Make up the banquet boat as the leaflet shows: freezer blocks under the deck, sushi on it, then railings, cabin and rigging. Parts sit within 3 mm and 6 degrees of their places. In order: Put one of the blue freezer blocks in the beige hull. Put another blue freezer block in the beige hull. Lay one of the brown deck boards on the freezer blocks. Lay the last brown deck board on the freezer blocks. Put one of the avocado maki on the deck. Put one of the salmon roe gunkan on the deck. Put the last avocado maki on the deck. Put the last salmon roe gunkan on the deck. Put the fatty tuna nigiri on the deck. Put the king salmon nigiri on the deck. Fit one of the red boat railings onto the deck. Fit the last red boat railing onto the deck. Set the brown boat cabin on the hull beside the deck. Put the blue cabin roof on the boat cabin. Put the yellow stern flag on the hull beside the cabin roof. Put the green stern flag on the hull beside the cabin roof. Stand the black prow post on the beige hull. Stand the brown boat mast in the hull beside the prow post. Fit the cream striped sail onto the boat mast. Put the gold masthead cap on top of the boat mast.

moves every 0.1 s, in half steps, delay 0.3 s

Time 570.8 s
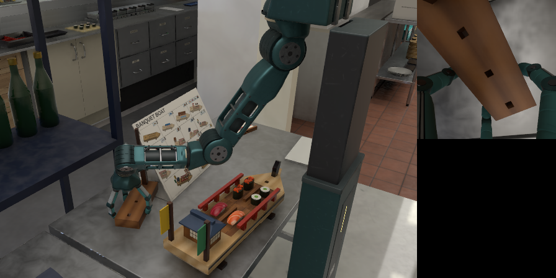C527 R439701511501600501534501406096t500446652i556532652m456525652e509640508

R494492478
R492490474500496500500
R492492472500488500500
R492492470500480500500
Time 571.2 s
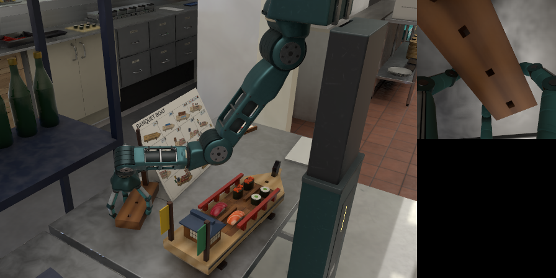C527 R439701509501600501534501406094t500449653i557533652m458524652e509640508

R490488468500472500500
R488488468500464500500
R488492470500458500500
R490494472500456500500
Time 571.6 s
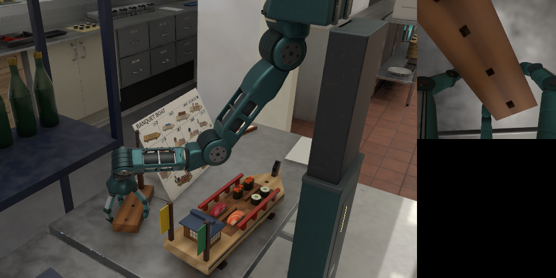C527 R438699503501600501542500409093t500450653i557533652m458524652e508639505

R490496474500452500500
R490498476500448500500
R492498478500448500500
R492498482500450502500
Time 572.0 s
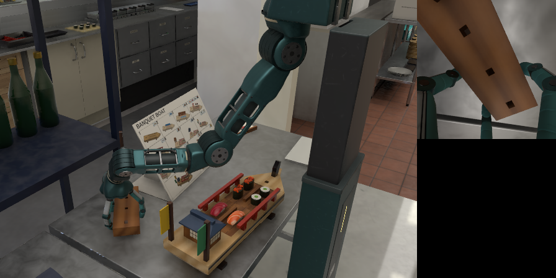C527 R435698496500600500567500426093t500450653i557533652m458524652e509639504

R494502484500452502500
R496504486500454500500
R496504488500458500500
R496502490500462502500
